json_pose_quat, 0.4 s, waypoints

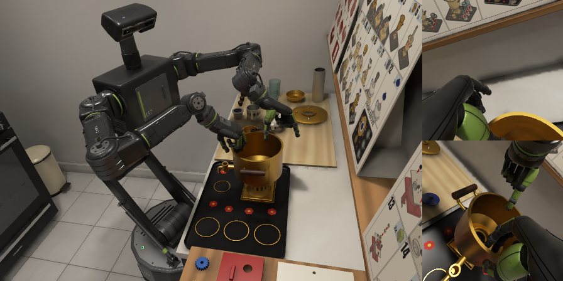R 467 -24 211, -1 2 -100, 81 59 0, 18, tips 15 30 124, 24 63 126, 6 63 125, -10 40 66, -21 39 60. L 599 81 240, 21 -25 -95, -80 -60 -1, 61, tips 15 5 124, 15 -99 126, 6 -44 74, -10 -40 66, -21 -39 59. Base. Camera 966 -705 827, -54 63 -56, 80 59 -12
{"right": {"position": [0.467, -0.024, 0.211], "rotation": [0.011, -0.451, -0.892, -0.006], "gripper": 0.018, "thumb": [0.015, 0.030, 0.124], "index": [0.024, 0.063, 0.126], "middle": [0.006, 0.063, 0.125], "ring": [-0.010, 0.040, 0.066], "little": [-0.021, 0.039, 0.060]}, "left": {"position": [0.599, 0.081, 0.240], "rotation": [0.069, 0.883, -0.440, 0.151], "gripper": 0.061, "thumb": [0.015, 0.005, 0.124], "index": [0.015, -0.099, 0.126], "middle": [0.006, -0.044, 0.074], "ring": [-0.010, -0.040, 0.066], "little": [-0.021, -0.039, 0.059]}, "base": [0.000, 0.000, 0.000]}

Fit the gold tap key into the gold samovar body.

{"right": {"position": [0.448, -0.085, 0.238], "rotation": [0.011, -0.504, -0.864, -0.004]}, "left": {"position": [0.570, 0.133, 0.281], "rotation": [0.069, 0.883, -0.439, 0.150], "gripper": 0.034, "thumb": [0.015, -0.016, 0.125], "index": [0.015, -0.081, 0.126], "middle": [0.007, -0.043, 0.075]}}
